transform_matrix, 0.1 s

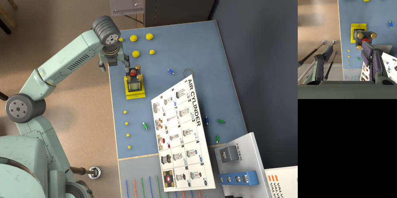R 413 482 1057, 0 0 -100, 100 -1 0, 80. Base. Camera 466 32 1938, 7 32 -95, 99 -14 2
matrix: 0.011 1.000 0.000 0.413 1.000 -0.011 -0.005 0.482 -0.005 0.000 -1.000 1.057; gripper: 0.080
base: 0.000 0.000 0.000

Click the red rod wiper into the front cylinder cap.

done
